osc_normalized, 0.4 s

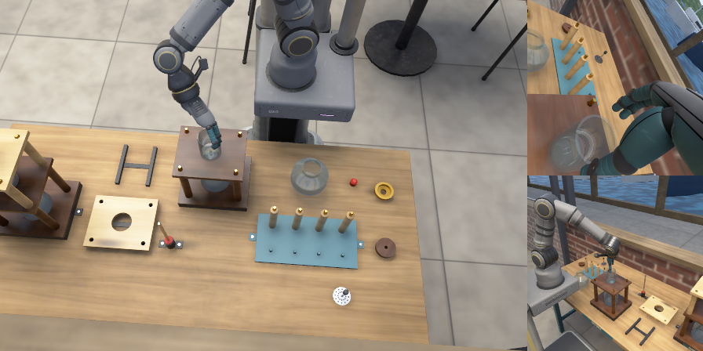R 323 -208 299, 0 0 -100, 77 64 -1, 70, tips 13 -2 104, 18 81 105, 3 80 105. Base. Camera 886 -55 1206, -45 0 -90, -6 100 3

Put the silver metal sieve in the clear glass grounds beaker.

[0.023, 0.007, 0.016, 0.000, 0.000, 0.000, -0.67, 0.000, 0.023, 0.000, 0.000, -0.022, 0.001, 0.000, -0.021, 0.000, 0.000, 0.000, 0.000]
